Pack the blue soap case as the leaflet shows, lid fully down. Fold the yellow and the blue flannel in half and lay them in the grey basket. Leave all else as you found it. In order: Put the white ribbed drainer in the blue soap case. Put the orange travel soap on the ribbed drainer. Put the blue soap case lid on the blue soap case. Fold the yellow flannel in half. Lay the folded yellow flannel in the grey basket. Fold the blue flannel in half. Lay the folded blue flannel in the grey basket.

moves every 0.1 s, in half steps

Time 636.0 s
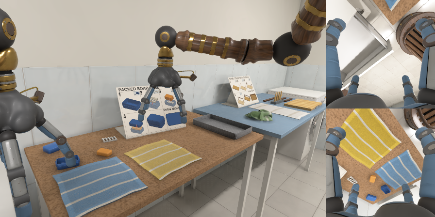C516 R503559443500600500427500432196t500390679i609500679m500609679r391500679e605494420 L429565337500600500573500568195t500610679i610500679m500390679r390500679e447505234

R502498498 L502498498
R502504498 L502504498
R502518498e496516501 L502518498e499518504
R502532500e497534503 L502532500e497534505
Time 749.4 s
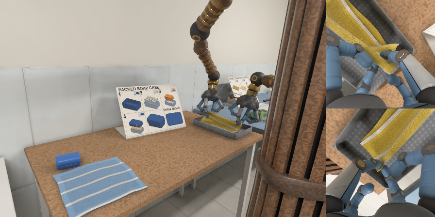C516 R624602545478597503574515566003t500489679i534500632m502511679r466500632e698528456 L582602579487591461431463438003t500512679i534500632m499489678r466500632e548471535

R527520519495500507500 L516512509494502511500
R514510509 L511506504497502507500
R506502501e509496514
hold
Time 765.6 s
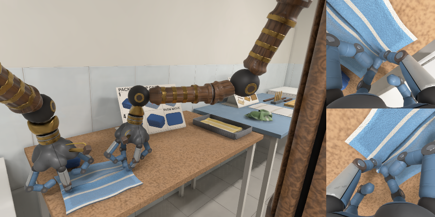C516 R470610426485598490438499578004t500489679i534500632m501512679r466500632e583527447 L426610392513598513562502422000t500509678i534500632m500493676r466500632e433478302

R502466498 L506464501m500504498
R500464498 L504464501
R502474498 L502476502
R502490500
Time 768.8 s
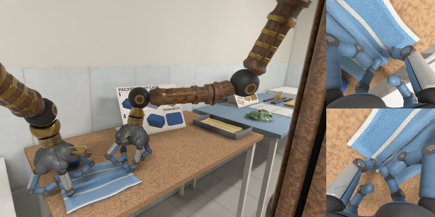C516 R470612427485598490438499578003t500489679i534500632m501512679r466500632e583527447 L426614392513599511562501421011t500521677i534500632m500490674r466500632e433479304

Lt500512501m500493500
Lt500512501
Lt500512500m500493500
Lt500510500m499493501
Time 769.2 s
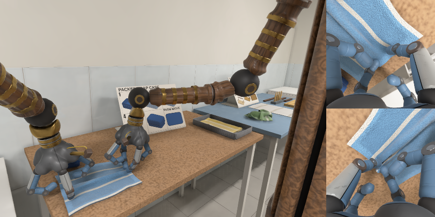C516 R470612427485598490438499578003t500489679i534500632m501512679r466500632e583527447 L426614392513599511562501421030t500533677i534500632m501484673r466500632e433479304

Lm499492501
Lt500504500m500491502
Lt500491501m500507500
Lt500495505m500507500
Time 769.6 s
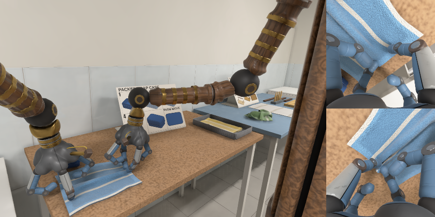C516 R470612427485598490438499578003t500489679i534500632m501512679r466500632e583527447 L426614392513599511562501421034t500534678i534500632m500481675r466500632e433479304

Lt500495505m500507500
Lt500495504m500507500
R502500500 Lt500495503m500507499
Lt500492501
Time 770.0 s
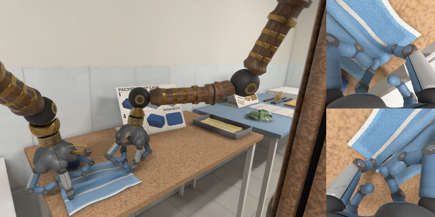C516 R470612426485598490438499578003t500489679i534500632m501512679r466500632e583527447 L426613391513599510562500421021t500530683i534500632m500489674r466500632e433479304

Lt500488499m500507499
Lt500485496m500506499
Lt500482494m500506499
Lt500481493m500503500
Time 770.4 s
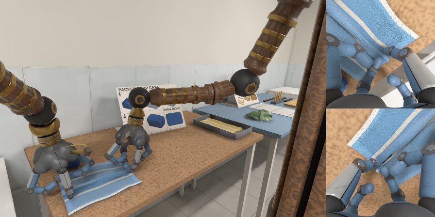C516 R470613426485598490438499578003t500489679i534500632m501512679r466500632e583527447 L427613391514599510562500421003t500518682i534500632m500496673r466500632e433479304

Lt500484494
Lt500489496
Lt500491496
Lt500492496
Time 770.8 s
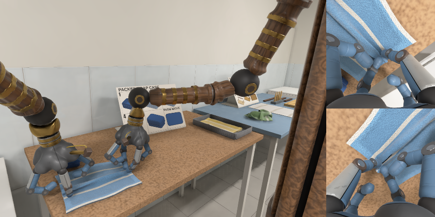C516 R470612426485598490438499578003t500489679i534500632m501512679r466500632e583527447 L426613392513599511562500421001t500515681i534500632m500495674r466500632e433479304

hold
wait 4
L503500503
L501496504
R502496500 L500492502
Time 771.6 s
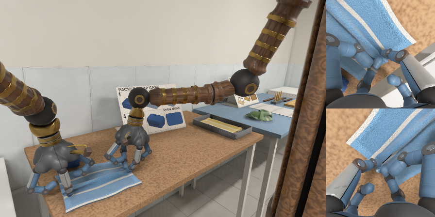C516 R470612427486598490438499578003t500489679i534500632m501512679r466500632e583527447 L426613392513599511562501421000t500515681i534500632m500495674r466500632e433479304

R504490499 L502486500
R504480499 L504478499
R503470497 L506468501
R502464498 L506464501
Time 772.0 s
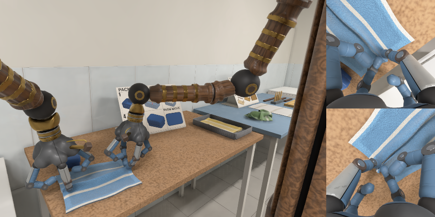C516 R470608426485598490438499578004t500489679i534500632m501512679r466500632e584527447 L426608392513599512562501421000t500515681i534500632m500495674r466500632e432477302

R500466500 L505464503
R500478500 L504478501
hold
L502498500
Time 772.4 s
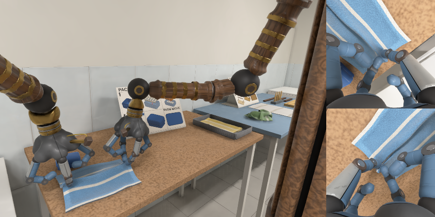C516 R469604426485598490438499579004t500489679i534500632m501512679r466500632e583527447 L427604392513599511562501421000t500514681i534500632m500495675r466500632e431474300

hold
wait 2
Lt500512502m500494501
R504498501
Lt500512502m500493501
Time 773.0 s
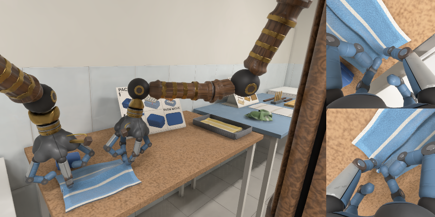C516 R470604426485598490438499578004t500489679i534500632m501512679r466500632e583527447 L427604392513599511562501421011t500522682i534500632m500492675r466500632e431474300

Lt500512501m500493501
Lt500512501m500493501
Lt500512500m500493500
Lt500512500m500493500
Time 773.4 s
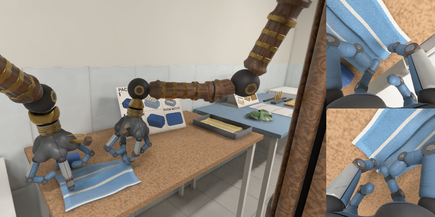C516 R470604426485598490438499578004t500489679i534500632m501512679r466500632e583527447 L427604392513599511562501421035t500538683i534500632m500483675r466500632e431474300

Lt500512499m500493500
Lt500508499m500493500
Lt500503498m500492501
Lt500497497m500491501
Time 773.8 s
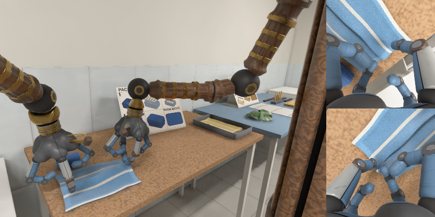C516 R470604426485598490438499578004t500489679i534500632m501512679r466500632e583527447 L427604392513599511562501421052t500547682i534500632m500475676r466500632e431474300

Lt500496497m500490502
L502500502t500495497m500490502
L502506502498500498500t500495497m500489502
L502514502495500495500m500490502
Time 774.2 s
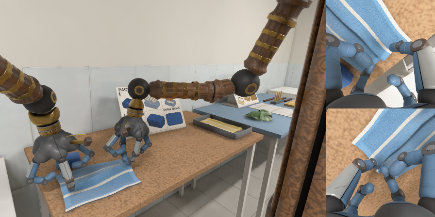C516 R470604426485598490438499578004t500489679i534500632m501512679r466500632e583527447 L427605392514599510562500421058t500540678i534500632m500463678r466500632e431475301

L503518503492500493500e492508537
L505518503493500495500
L504518501493500495500
L504516501493500495500
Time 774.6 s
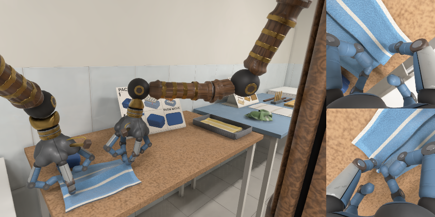C516 R470604426485598490438499578004t500489679i534500632m501512679r466500632e583527447 L427610393518598505562492422062t500539677i534500632m500458679r466500632e430477307

L502508502
hold
hold
L495500505
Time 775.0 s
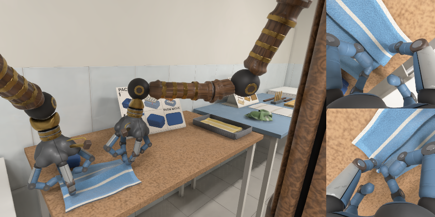C516 R470604426485598490438499578004t500489679i534500632m501512679r466500632e583527447 L427611393519598504562491422062t500539677i534500632m500458679r466500632e430477309

L490502512503498503500
L491504514505498503500
L494508511505500503500
L497512507505500505500
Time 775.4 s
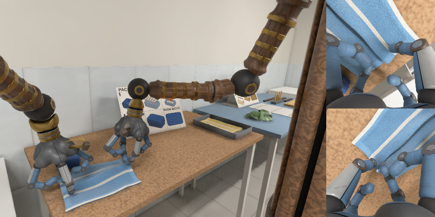C516 R470604426485598490438499578004t500489679i534500632m501512679r466500632e583527447 L424613396517598507562495422062t500539677i534500632m500458679r466500632e431479310

L500512502
hold
hold
hold
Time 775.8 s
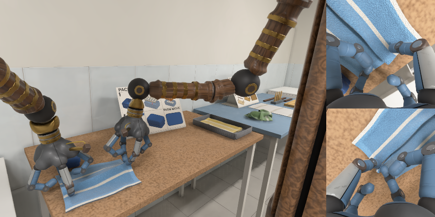C516 R470604426485598490438499578004t500489679i534500632m501512679r466500632e583527447 L424614396515598508563497422061t500539677i534500632m501459678r466500632e432480310

L504502499500500500500t500495505m499506501
hold
Lt500495505m499506501
Lt500495504m499507501
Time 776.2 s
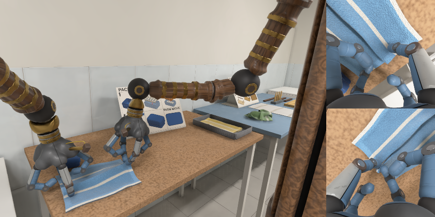C516 R470604426485598490438499578004t500489679i534500632m501512679r466500632e583527447 L424613396515598508563497422055t500536683i534500632m501461680r466500632e432480309

Lt500493502
Lt500489500m499507501
L502508502t500485497m499507501
Lt500482495
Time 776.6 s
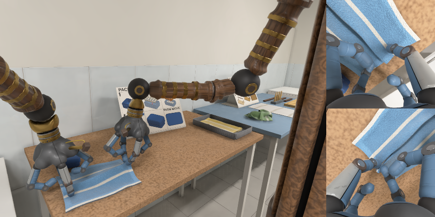C516 R470604426485598490438499578004t500489679i534500632m501512679r466500632e583527447 L424613395516598507562495422047t500532686i534500632m501465683r466500632e431479310

Lt500480494m499507500
Lt500481493m499507500
Lm499507500
Lt500493497m499507500
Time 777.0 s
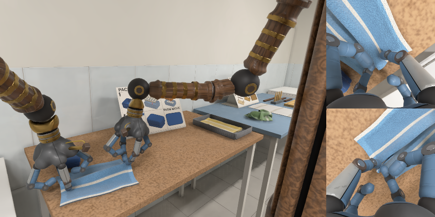C516 R470604426485598490438499578004t500489679i534500632m501512679r466500632e583527448 L424613397515598509563498422018t500510678i534500632m501472682r466500632e431480309

Lm499507500
Lm499508499
Lm499509498
Lm499511497
Lm499511496
Lm499512496
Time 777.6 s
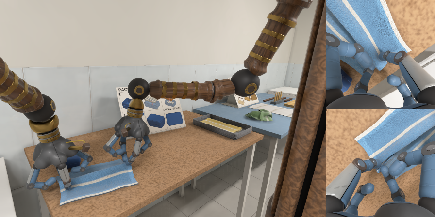C516 R470604426485598490438499578004t500489679i534500632m501512679r466500632e583527447 L423613397514598510563499422014t500507677i534500632m501474683r466500632e432480309

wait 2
Lm499512496
L511506494
L509502494
L507498496m499512495
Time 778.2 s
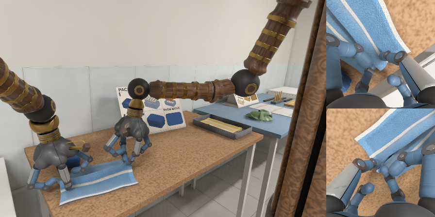C516 R470604426485598490438499578004t500489679i534500632m501512679r466500632e583527447 L424613396515598509563498422009t500508678i534500632m501479682r466500632e432480309

L505492497m499512495
L504484499t500499499m499512495
L504476499m499512495e490484502
L504476499m500511495
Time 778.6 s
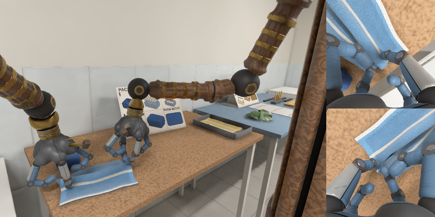C516 R470604426485598490438499578004t500489679i534500632m501512679r466500632e583527447 L424609396515598508563497422006t500510679i534500632m500485681r466500632e431478308

hold
hold
hold
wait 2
L502498502
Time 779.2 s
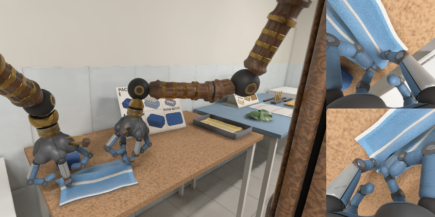C516 R470604426485598490438499578004t500489679i534500632m501512679r466500632e583527447 L424609396516598508563497422006t500510679i534500632m501485681r466500632e430477308

L500498502
hold
hold
hold
R502472500500504500500 L504472499502502500500
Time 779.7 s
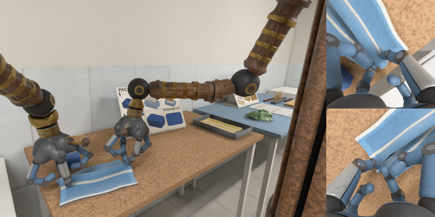C516 R470604426485598490438499578004t500489679i534500632m501512679r466500632e583527447 L424609396516598508562497422006t500510679i534500632m501485681r466500632e430477308

R502442500500506500500 L504448499506504499500
R503430497e493494514 L502438498505506497500
R503430497500504500500e489494517 L504438499505506497500
R502428500500506500500e487492517 L504436501505504497500
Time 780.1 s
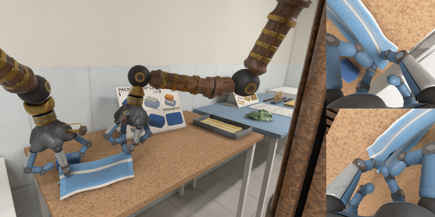C516 R470590426485598491441498581004t500489679i534500632m501512679r466500632e584527449 L424596396517598511559499420005t500510679i534500632m500485680r466500632e428470302

R500428500500506500500 L504438501507506494500
R502430500500506500500 L502438502507508494500e492466481
R503432497500506500500 L501440504507512494500
R507446494500516500500 L498450517507522494500
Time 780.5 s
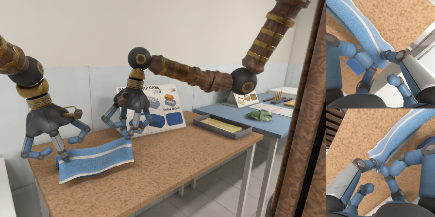C516 R469575426484598492445498583003t500489679i534500632m501512679r466500632e582526451 L424583397522596515554501416005t500510679i534500632m500485680r466500632e427463297

R512462489500528498500 L496464528505528495500
R517480486500530498500 L495482532501526496500
R517492486500524500500 L494492530501520496500
R512498491500514500500 L498496519
